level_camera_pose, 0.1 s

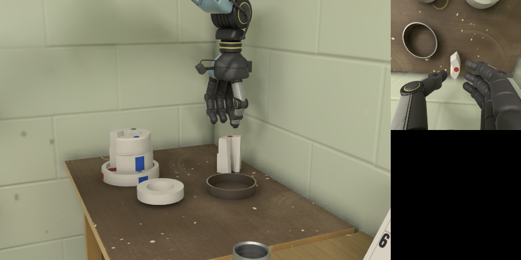R 92 269 1226, -1 100 0, -42 -1 91, 38, tips 0 -32 176, 30 29 178, 0 30 178, -30 29 178. Camera 1206, 0 24 97, 100 0 0
R523567556499600500458499591038t500500500i500500500m500500500r500500500

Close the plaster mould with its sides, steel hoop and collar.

R524569556500600501457499590038t500499500
